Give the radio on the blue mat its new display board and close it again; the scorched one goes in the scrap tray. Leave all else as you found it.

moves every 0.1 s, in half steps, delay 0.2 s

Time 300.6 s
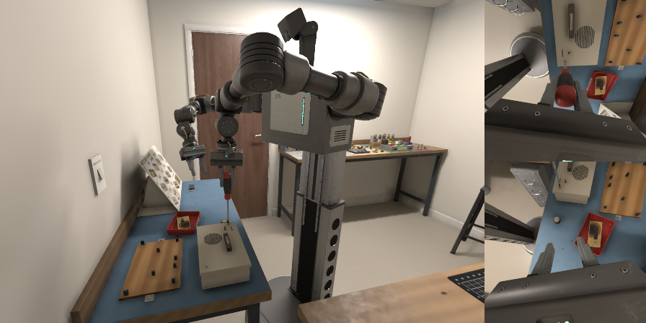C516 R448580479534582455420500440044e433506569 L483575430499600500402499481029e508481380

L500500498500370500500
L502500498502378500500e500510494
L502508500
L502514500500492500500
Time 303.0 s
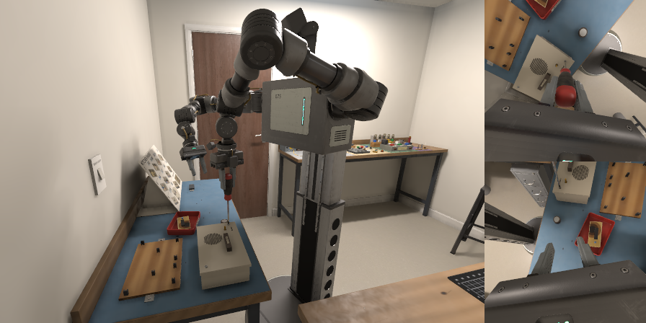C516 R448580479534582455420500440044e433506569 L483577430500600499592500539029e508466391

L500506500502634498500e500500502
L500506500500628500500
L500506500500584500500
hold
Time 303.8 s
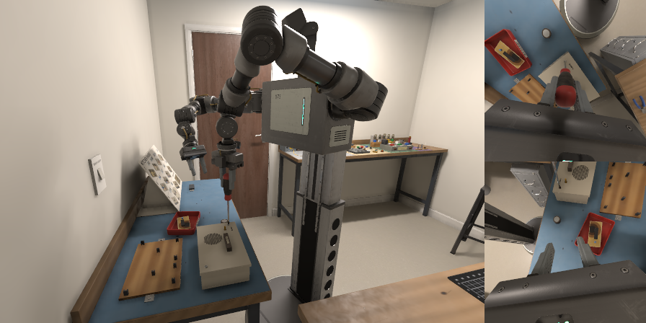C516 R448580479534582455420500440044e433506570 L483577430500600499580500440029e508464393

L502490500500434498500
L500492500500396498500
L502498500500374500500
L502500500500368502500
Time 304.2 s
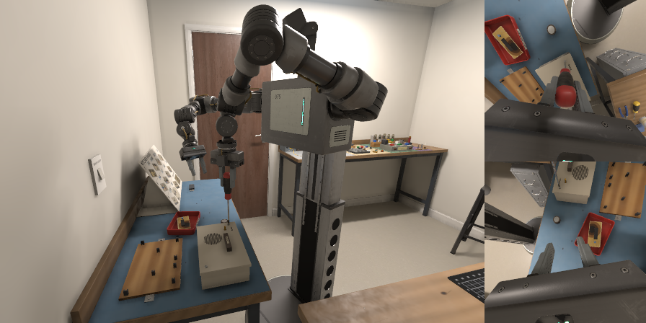C516 R448580479534582455420500440044e433506570 L483575430501600499594499466029e509464392

L502500500500368500500
L500500500500370500500
L500500502500368500500e499518484
L500500502500368500500
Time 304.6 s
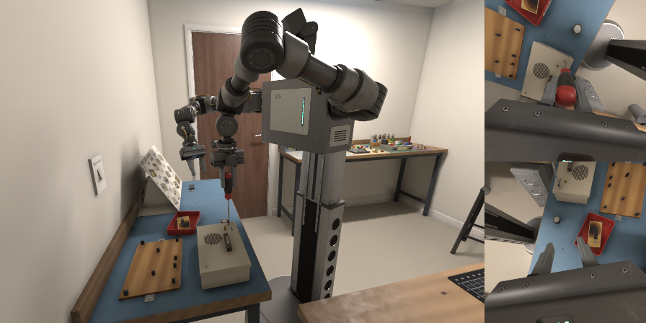C516 R448580479534582455420500440044e433506570 L483575430501600500580499561029e508470386

L500500502500368500500
L500500502500368500500
L500500500500368500500e499522488
L498500500500368500500
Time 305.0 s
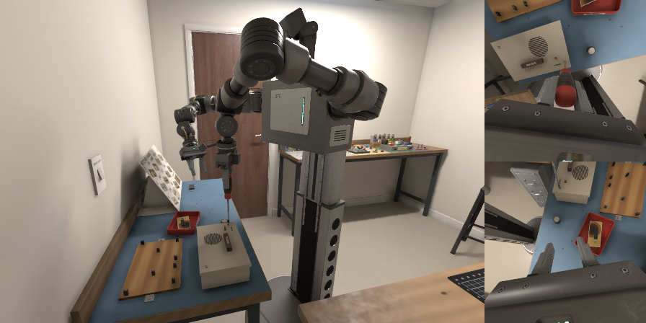C516 R448580479534582455420500440044e433506569 L483575431501600500514499599029e508473384

L498498500500368500500
L500500500500370500500
L500500500500368500500e498520494
L500500498500368500500
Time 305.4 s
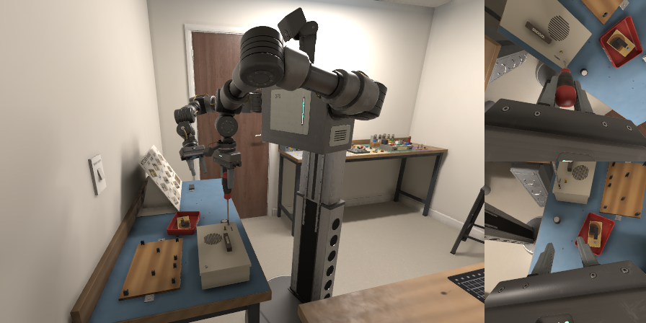C516 R448580479534582455420500440044e433506569 L483575431500600501431499572029e508478382

L500498498500368500500e500512494
L500500500500368500500e500498502
L500500500500368498500
L500500500500366498500e498504502
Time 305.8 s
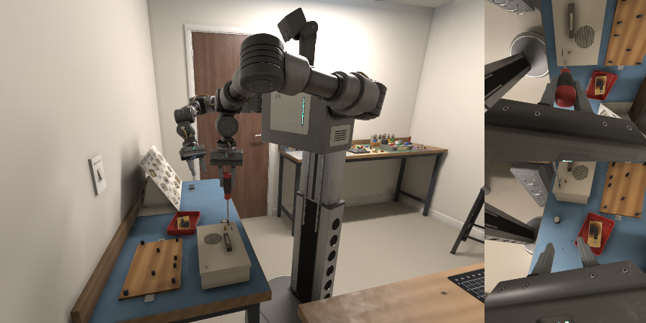C516 R448580479534582455420500440044e433506569 L483575430499600501400499492029e508482380

L502498498500368500500e500492504
L502500498500380500500
L502506498e500500500
L500514500500490500500
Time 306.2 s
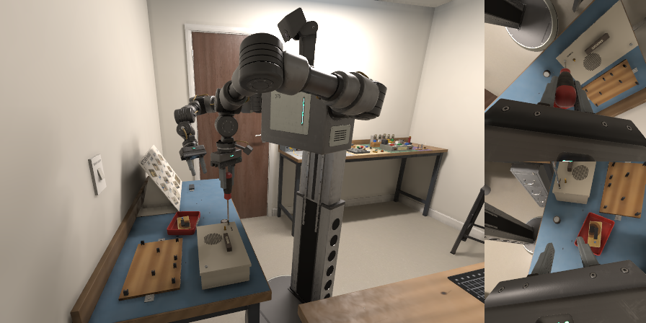C516 R448580479534582455420500440044e433506569 L483575430499600500444499417029e508482380

L500512500500558500500
L500508500500602500500
L500508500500628500500e500482510
L500506500500634500500e499478514
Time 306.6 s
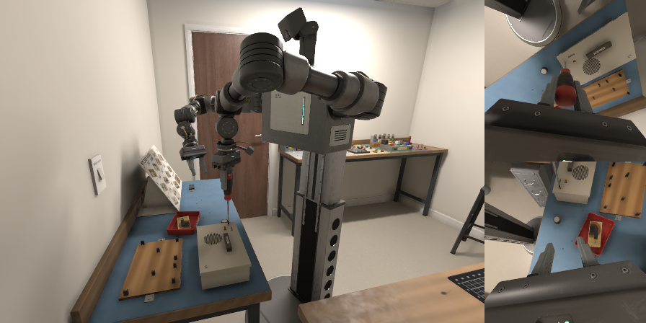C516 R448580479534582455420500440044e433506569 L483577430500600500433500426029e507481381

L500506500500636500500
L502506500500634502500
L502506500500632502500
L500506502500634502500
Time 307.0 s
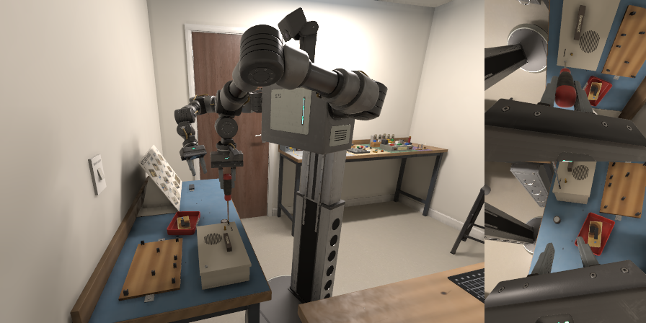C516 R448580479534582455420500440044e433506569 L483577430500600501400500495029e508477382

L500506502500632500500
L500506500500624500500
L500506500500584500500
hold
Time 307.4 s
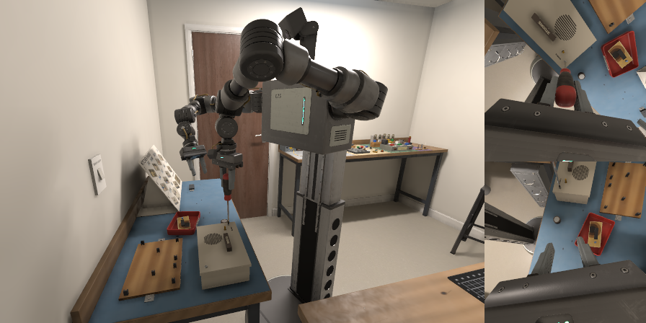C516 R448580479534582455420500440044e433506569 L483577431500600500433500574029e508474385

L500506500502510500500
hold
hold
hold
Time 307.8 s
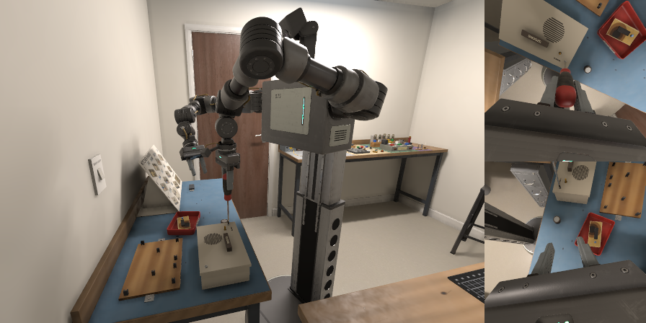C516 R448580479534582455420500440044e433506569 L483577430501600500455500589029e508473385

L500506500500550500500
L500506500500600500500e499484516
L500506500500630500500
L502506500500628500500
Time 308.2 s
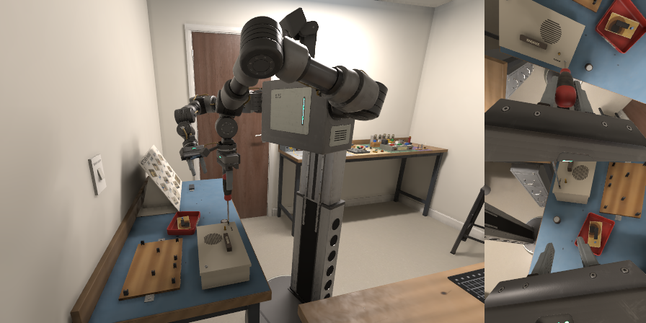C516 R448580479534582455420500440044e433506569 L483577430501600500472500596029e508472386

L500506500502588500500
L500506500502540500500
hold
hold
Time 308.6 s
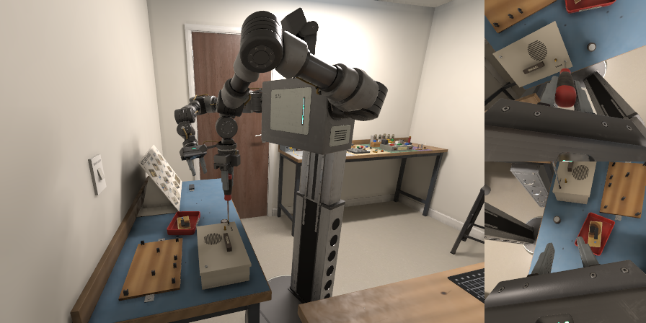C516 R448580479534582455420500440044e433506569 L483577430501600500539500592029e508468389

L500506500500554500500e499490512
L500506500500604500500
L500506500500632500500e500492510
L500506500500628500500
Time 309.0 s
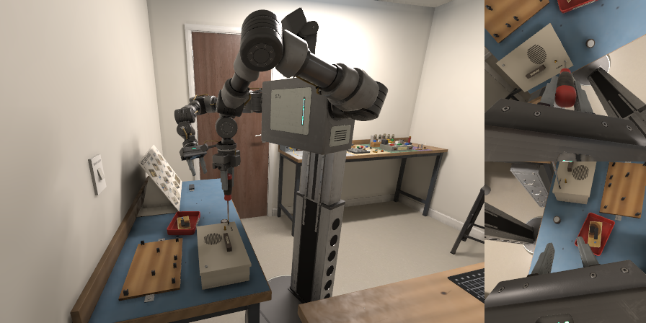C516 R448580479534582455420500440044e433506569 L483577430501600500557500582029e508467389

L500506500502590500500
L502506500502544500500
hold
hold
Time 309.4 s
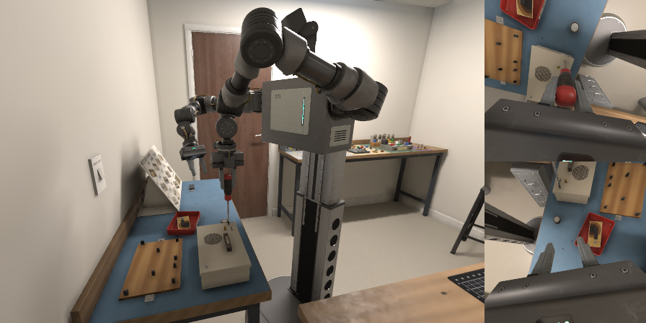C516 R448580479534582455420500440044e433506569 L483577430501600499596500529029e508465392

hold
L500496502500502500500
R498502498500498500500 L500484500500496500500
L500470500502490498500
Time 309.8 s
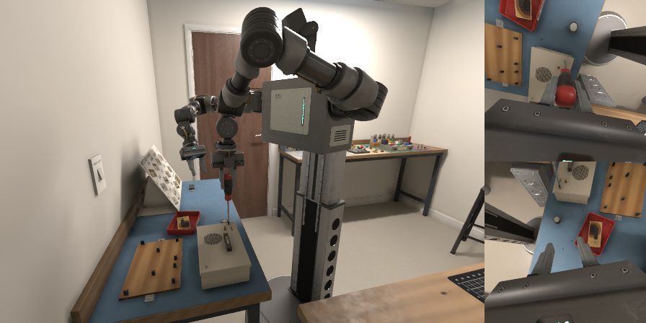C516 R448580479534582455420500440044e433506569 L483577430500600499596500527029e508465392

L500464502502484500500
L495472512506474498500
L489484526512462497500
R500500500 L472502547526442495500
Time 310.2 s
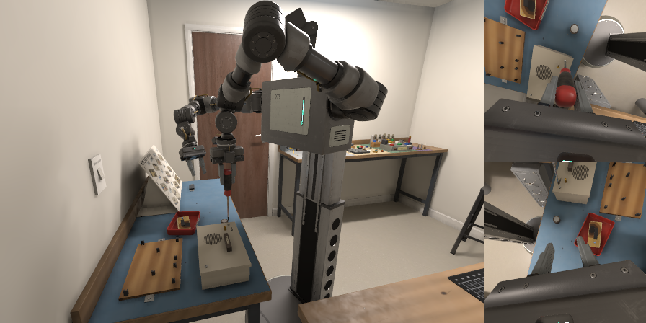C516 R448580478535582455421500439044e433506569 L483572430500600500594500534029e510462391

L457514566538424494500
L446522580546410492500
L442522587550404492500
L442520587550402492500
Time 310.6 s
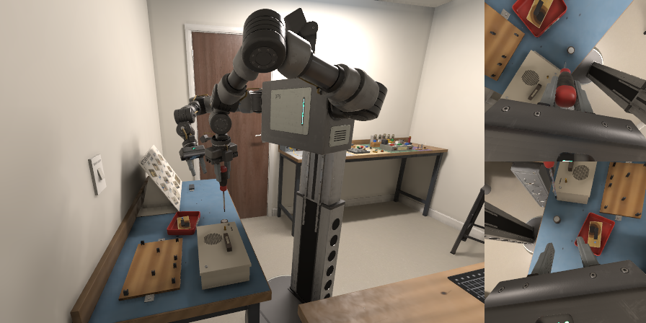C516 R448580479535582455421500439044e433506569 L477572441500598520571486569029e509469385

L440518587550402492500
L442518579548408494500
L447516568542420494500e496592492
L458512554534434496500e498572502
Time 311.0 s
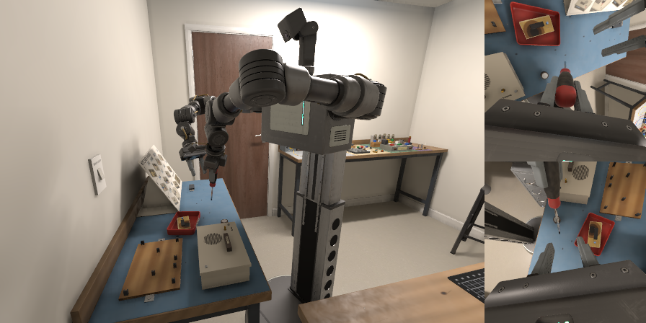C516 R448580478535582455421500439044e433506569 L465576458483587546515456588029e508490377

L466508543526448497500e495556512
L479506529518464499500e498538508
L487504519512478499500e498526508
L494500508506490500500
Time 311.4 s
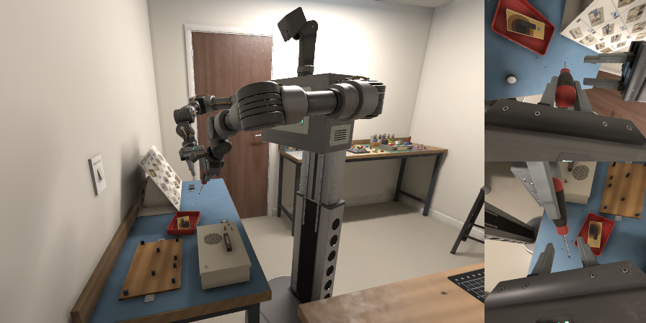C516 R448580478535582455421500439044e433506569 L457579467464577553478438575029e507505377

hold
L500498500
L500498500500500500500
hold
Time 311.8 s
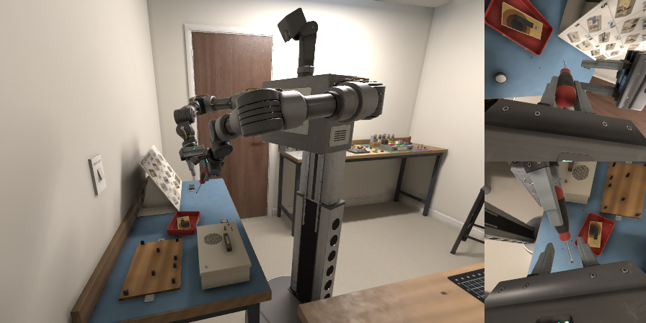C516 R448580478535582455421500439044e433506569 L456579469461575553472435571029e507508377

hold
R504508494
R509518488
R513526485
R513528485
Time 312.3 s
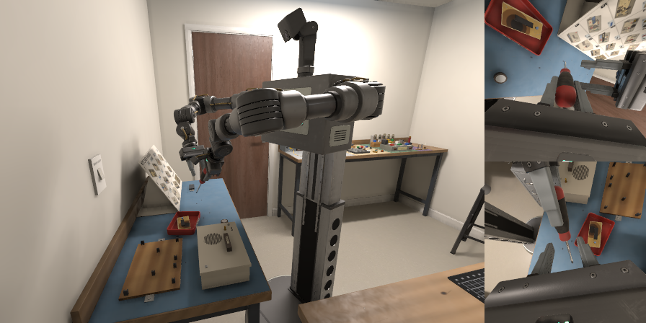C516 R448581478535582455421500439044e433507568 L456579469461575553472435571029e507508377

R513526485502502500500
R511522486
R508516490
R506512492
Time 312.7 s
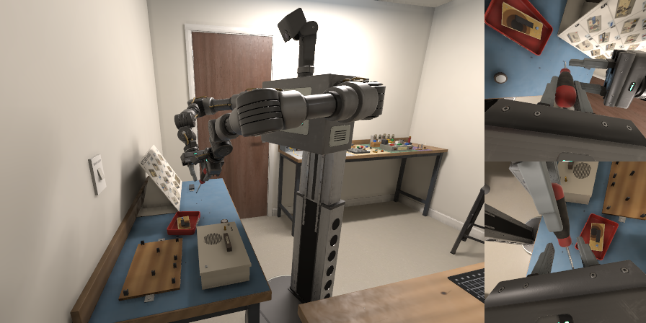C516 R451586475534583455420501439044e431510564 L455579469461575553472435571029e507508377

R504508494
R504506496
R502504498500500502500
hold
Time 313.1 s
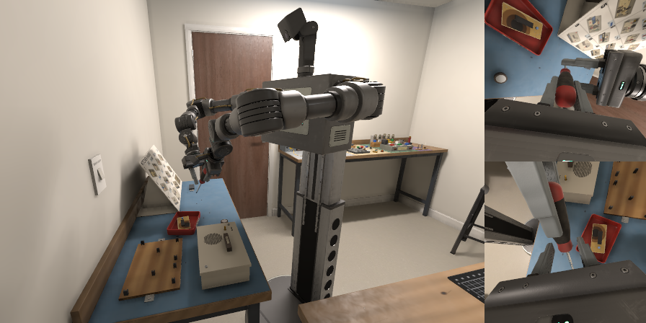C516 R452589473534583456420501440044e431511563 L456579469461575553472435571029e507508377

hold
hold
R500498500500500500460
R500498500500500500460
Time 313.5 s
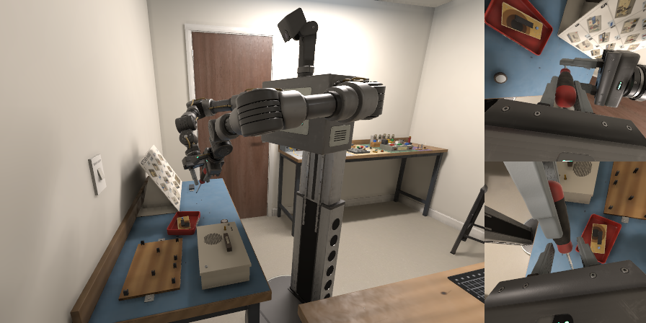C516 R452589473534583456420500440044e431511563 L456579469461575553472435571029e507508377

R500500500500500500460
R502500500500500500473
hold
hold
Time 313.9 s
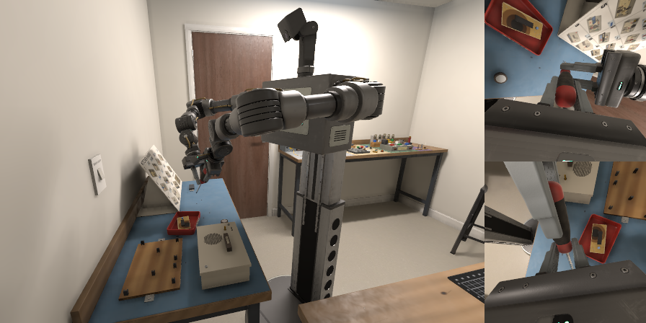C516 R452589473534583456420500440025e431511563 L456579469461575553472435571029e507508377

hold
hold
L500500500500500500523
hold
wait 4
